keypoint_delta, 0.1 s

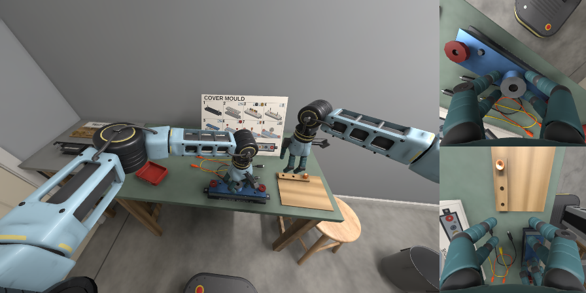R 268 448 358, 0 100 0, -10 0 -99, 49, tips 19 -33 131, 19 33 131, -19 33 131, -19 -33 131. L 71 516 307, 0 100 0, -89 0 -45, 38, tips 19 27 131, 19 -27 131, -19 -27 131, -19 27 131. Base. Camera 592, 0 70 71, 100 0 0

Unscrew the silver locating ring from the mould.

R500500500499500496500500505t500500500i500500500m500500500r500500500 L500500500495499499505499500t500501499i500499500m500500500r500500500
